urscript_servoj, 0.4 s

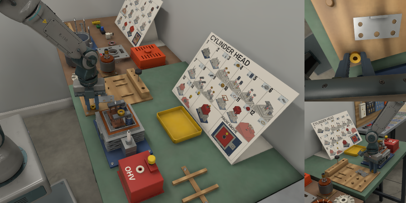R joints -3 14 8 131 -4 35 -52, 416 65 823, 1 0 -100, 91 -41 1, 22. Torso joints 399. Base. Camera 188 -606 1454, 46 59 -66, 81 -58 5
servoj([-0.0515, 0.2404, 0.1428, 2.2843, -0.0636, 0.6150, -0.9009])
rq_move(205)
set_torso([0.399])
set_base([0.000, 0.000, 0.0000])

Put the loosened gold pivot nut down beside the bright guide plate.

servoj([-0.0509, 0.2340, 0.1435, 2.2825, -0.0619, 0.6228, -0.9020])
rq_move(170)
set_base([0.000, 0.000, 0.0002])
